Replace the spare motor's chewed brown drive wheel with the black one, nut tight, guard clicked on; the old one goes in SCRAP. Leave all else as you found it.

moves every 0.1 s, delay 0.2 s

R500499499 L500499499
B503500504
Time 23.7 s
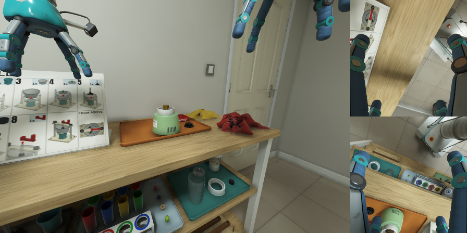C514 R547478299500600500400500494126t500427623i572500623m500572623r428500623e607415258 L439492312501600499600499506126t500573623i573500623m500427623r427500623e385451264

B510500516
B519501533
B528502549
R498499502 L498500501 B535503559
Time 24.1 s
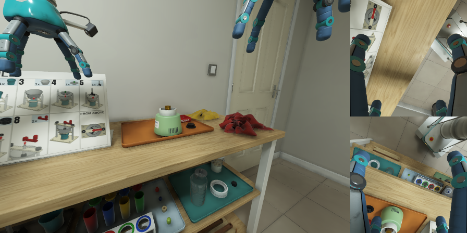C514 R547478299500600500400500494126t500427623i572500623m500572623r428500623e607415257 L439492312501600500600499506126t500573623i573500623m500427623r427500623e386451265

B539504564
L499499500 B542506563
R499499500 B542508555
B539509544
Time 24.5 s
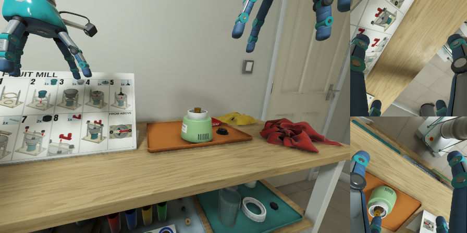C514 R547478299500600500400500494126t500427623i572500623m500572623r428500623e608415253 L439492312501600499600499506126t500573623i573500623m500427623r427500623e387451266

B533510532
B525512518
R501498497 L501498498 B516514503
L502497497 B506515489
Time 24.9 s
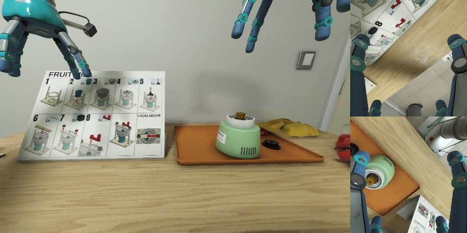C514 R547478299500600500400500494126t500427623i572500623m500572623r428500623e607415255 L439492312501600499600499506126t500573623i573500623m500427623r427500623e386451264

hold
L502497497
hold
R499499501
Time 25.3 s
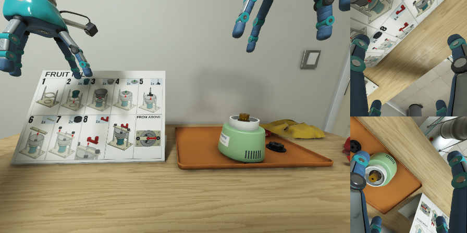C514 R547478299500600500400500494126t500427623i572500623m500572623r428500623e606415259 L439491312501600499600499506126t500573623i573500623m500427623r427500623e385451265

hold
hold
hold
hold
